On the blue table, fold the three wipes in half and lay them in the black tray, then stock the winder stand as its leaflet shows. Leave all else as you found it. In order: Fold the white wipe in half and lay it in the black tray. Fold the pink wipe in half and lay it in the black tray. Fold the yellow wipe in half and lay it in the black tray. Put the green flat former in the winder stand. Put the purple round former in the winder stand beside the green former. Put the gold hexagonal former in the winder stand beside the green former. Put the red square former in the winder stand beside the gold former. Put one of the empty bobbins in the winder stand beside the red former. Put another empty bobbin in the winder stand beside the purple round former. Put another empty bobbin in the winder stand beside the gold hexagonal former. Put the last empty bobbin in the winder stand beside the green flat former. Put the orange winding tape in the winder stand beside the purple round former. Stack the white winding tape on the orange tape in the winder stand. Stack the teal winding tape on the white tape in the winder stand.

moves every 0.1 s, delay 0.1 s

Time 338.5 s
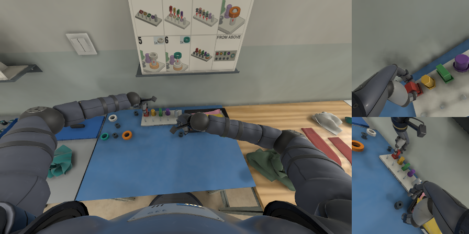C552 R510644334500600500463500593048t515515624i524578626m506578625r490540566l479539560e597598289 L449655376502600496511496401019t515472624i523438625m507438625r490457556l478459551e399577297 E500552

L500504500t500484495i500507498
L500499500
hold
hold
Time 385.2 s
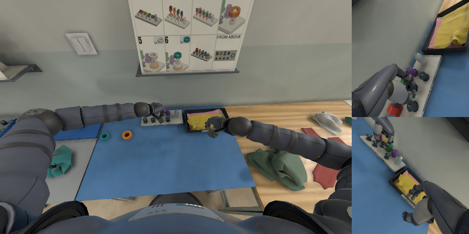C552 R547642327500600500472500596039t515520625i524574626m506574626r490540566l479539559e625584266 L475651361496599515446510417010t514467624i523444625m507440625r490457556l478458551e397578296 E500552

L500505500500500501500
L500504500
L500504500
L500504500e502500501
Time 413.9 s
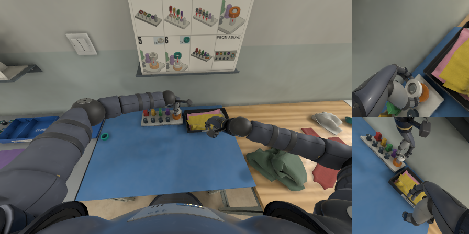C552 R547642327500600500472500596039t515520625i524574626m506574626r490540566l479539559e625584266 L501649373503600499479500402045t515486625i524427626m506427625r490457556l478459551e427580309 E500552

L500505499
L500505499
L500505500
L500505500
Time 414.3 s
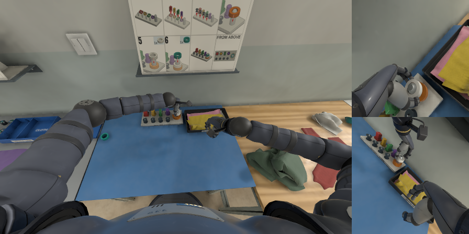C552 R547642327500600500472500596039t515520625i524574626m506574626r490540566l479539559e625584266 L501651373503600499479500402045t515486625i524427626m506427625r490457556l478459551e427581308 E500552

L500505500
L500505500
L500505500
L500505500
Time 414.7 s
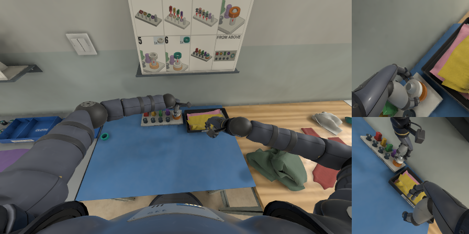C552 R547642327500600500472500596039t515520625i524574626m506574626r490540566l479539559e625584266 L501654373503600499479500402045t515486625i524427626m506427625r490457556l478459551e428582308 E500552

L500505500
L500504500
L500504500
L499503500
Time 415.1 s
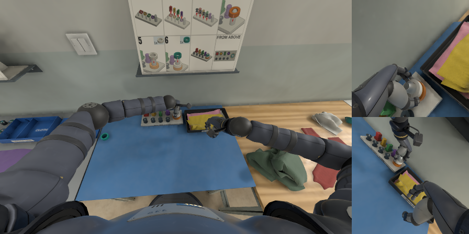C552 R547642327500600500472500596039t515520625i524574626m506574626r490540566l479539559e625584266 L501656373503600499479500402045t515486625i524427626m506427625r490457556l478459551e429584308 E500552

L499502499
hold
L500501500
hold
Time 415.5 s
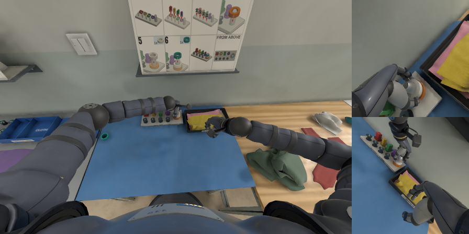C552 R547642327500600500472500596039t515520625i524574626m506574626r490540566l479539559e625584266 L501657373503600500479500402045t515486625i524427626m506427625r490457556l478459551e429584308 E500552

hold
Lt500488499i500505499m500507498
Lt500496500i500502500m500502500
Lt500501500i500499500m500499500
Lt500502500i500498500m500498500
Lt500503500i500496500m500497500
Lt500504500i500495500m500496500
Lt500507500i500490500m500489500r500502504l500501501
Lt500503500r500501503l501502505
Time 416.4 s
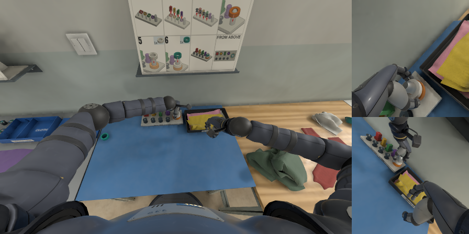C552 R547642327500600500472500596039t515520625i524574626m506574626r490540566l479539559e625584266 L501657373503600499479500402054t515491625i524422626m506423626r490457556l478459551e429584307 E500552

Lr500502507l500501504
Lt500498500r500501504l500501503
L500498500l500500502e500495502
L500488500r500500502
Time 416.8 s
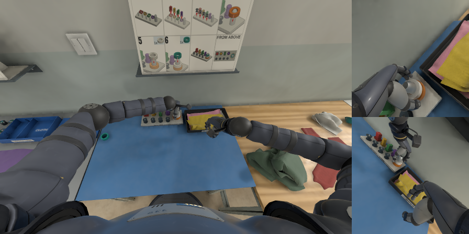C552 R547642327500600500472500596039t515520625i524574626m506574626r490540566l479539559e625584266 L501657373503600499479500402064t515493625i524415626m506414626r490460562l478460556e429584308 E500552

L498478499l501500502
L490471496r500500502
L480469492r500500502l500500502
L468479488r500500502l500500502
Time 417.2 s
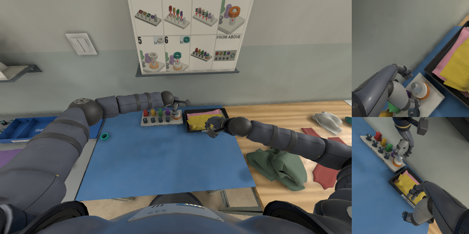C552 R547642327500600500472500596039t515520625i524574626m506574626r490540566l479539559e625584266 L498646372503600500479500402063t515492625i524415626m506414626r490460564l479461558e425579308 E500552

L460492486e460490488
L457499485e460492485
L457501485500501501500e461494482
L457502485e463495480
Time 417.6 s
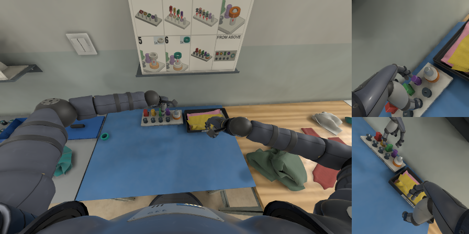C552 R547642327500600500472500596039t515520625i524574626m506574626r490540566l479539559e625584266 L481643365503600500479501402063t515492625i524415626m506414626r490460566l478461559e408574303 E500552

L457502485
L456502485499501500500
L456502485499502501500
L457501485500501501500
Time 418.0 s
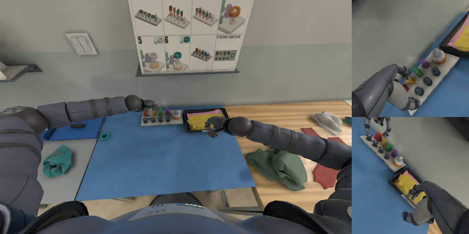C552 R547641327500600500472500596039t515520625i524574626m506574626r490540566l479539559e625584266 L461643359502600500477500403063t515492625i524415626m506414626r490460566l478461559e392572293 E500552

L457501485e471489472
L457501485500501501500
L457502485
L457504484
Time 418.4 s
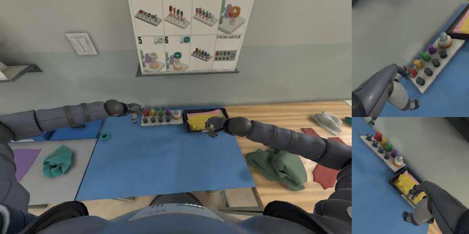C552 R547642327500600500472500596039t515520625i524574626m506574626r490540566l479539559e625584266 L442644352500600501476501403063t515492625i524415626m506414626r490460566l478461559e379569281 E500552

L457505485
L457506485
L457507484
L457507484
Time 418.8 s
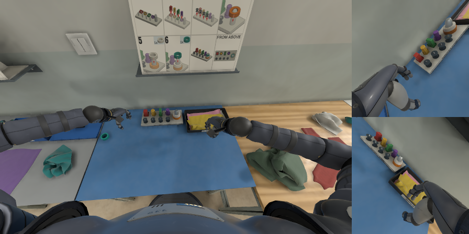C552 R547642327500600500472500596039t515520625i524574626m506574626r490540566l479539559e625584266 L423646345500600500476500403063t515492625i524415626m506414626r490460566l478461559e370566267 E500552

L458507485
L458507485
L458508485
L462512487
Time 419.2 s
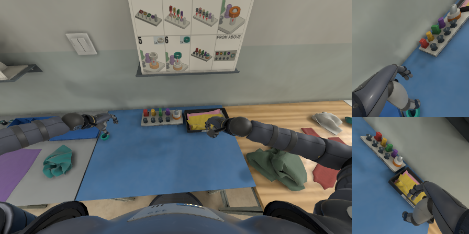C552 R547642327500600500472500596039t515520625i524574626m506574626r490540566l479539559e625584266 L404650338500600500476500403063t515492625i524415626m506414626r490460566l478461559e365563254 E500552

L469515490
L478513494e499497497
L485510496
L492505498
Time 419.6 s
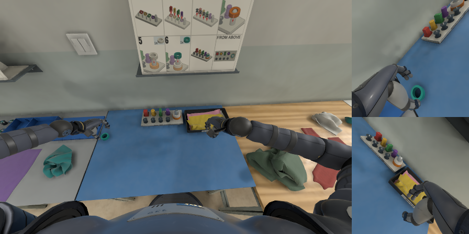C552 R547642327500600500472500596039t515520625i524574626m506574626r490540566l479539559e625584266 L391656335500600500476500403063t515492625i524415626m506414626r490460566l478461559e363562249 E500552

hold
hold
hold
L500503500
L500507499
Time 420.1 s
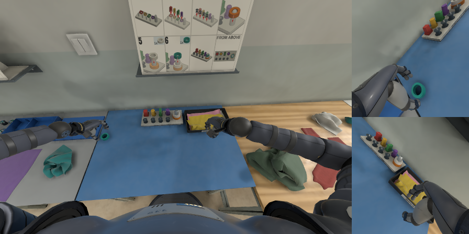C552 R547642327500600500472500596039t515520625i524574626m506574626r490540566l479539559e625584266 L390657334500600500476500403063t515492625i524415626m506414626r490460566l478461559e363562249 E500552

L501510498
L501512498500501501500
L501512499
L500511500500500500500
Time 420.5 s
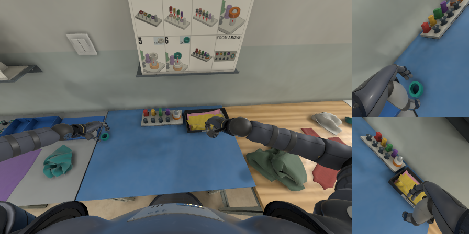C552 R547642327500600500472500596039t515520625i524574626m506574626r490540566l479539559e625584266 L390661333500600500475500403063t515492625i524415626m506414626r490460566l478461559e364564251 E500552

L500508500
L500505500
hold
L500501500
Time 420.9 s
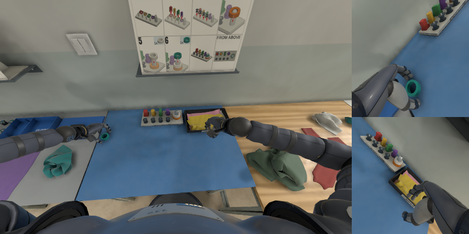C552 R547642327500600500472500596039t515520625i524574626m506574626r490540566l479539559e625584266 L390664333500600500475500403063t515492625i524415626m506414626r490460566l478461559e364565252 E500552

Lt500497500i500504500m500504500
Lt500496500m500505500
Li500504500m500505500
Lt500497500i500505500m500505500
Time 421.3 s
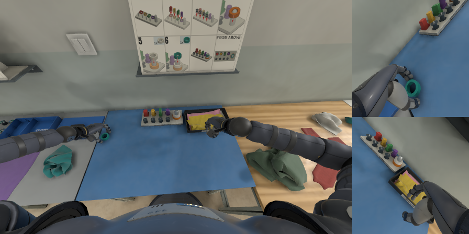C552 R547642327500600500472500596039t515520625i524574626m506574626r490540566l479539559e625584266 L390665334500600500475500403057t515489625i524418626m506418626r490460566l478461559e364565253 E500552

Lt500496500i500505500m500505500
Li500505500m500505500
Lt500496500i500506500m500505500
Lt500496500i500506500m500505500
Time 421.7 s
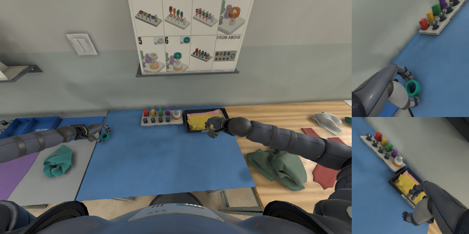C552 R547642327500600500472500596039t515520625i524574626m506574626r490540566l479539559e625584266 L390665334500600500475500403047t515486625i524423626m506424626r490460566l478461559e364565253 E500552

Lt500496500i500506500m500505500
Lt500495500i500506500m500506500
Lt500497499i500502499m500501499
Lt501491499i499503499m500503499r500500499l500500499
